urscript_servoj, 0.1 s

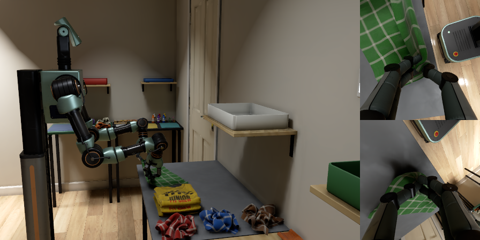R joints 13 -2 91 26 -108 -133, 463 -126 822, -11 44 -89, -75 55 36, 0, tips 0 -6 145, 12 4 146, -12 4 147. L joints 10 0 94 29 -104 -12, 463 129 822, -3 -47 -88, -94 31 -13, 0, tips 0 3 144, 12 -4 148, -12 -2 146. Torso joints 742. Base. Camera 209 -1703 1413, 25 95 -18, 97 -25 1
servoj([0.2311, -0.0270, 1.5811, 0.4518, -1.8931, -2.3147]) # right
rq_move(255) # right
set_thumb([0.000, -0.006, 0.145]) # right
set_index([0.012, 0.004, 0.146]) # right
set_middle([-0.012, 0.004, 0.147]) # right
servoj([0.1753, 0.0059, 1.6453, 0.5142, -1.8205, -0.2176]) # left
rq_move(255) # left
set_thumb([0.000, 0.003, 0.144]) # left
set_index([0.012, -0.004, 0.148]) # left
set_middle([-0.012, -0.002, 0.146]) # left
set_torso([0.742])
set_base([0.000, 0.000, 0.0000])

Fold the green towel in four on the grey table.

servoj([0.2455, -0.0375, 1.5951, 0.4269, -1.8842, -2.3238]) # right
set_thumb([0.000, 0.019, 0.130]) # right
set_index([0.012, -0.015, 0.135]) # right
set_middle([-0.012, -0.017, 0.135]) # right
servoj([0.1765, 0.0074, 1.6716, 0.5191, -1.8156, -0.2139]) # left
rq_move(254) # left
set_thumb([0.000, -0.020, 0.130]) # left
set_index([0.012, 0.020, 0.134]) # left
set_middle([-0.012, 0.016, 0.136]) # left
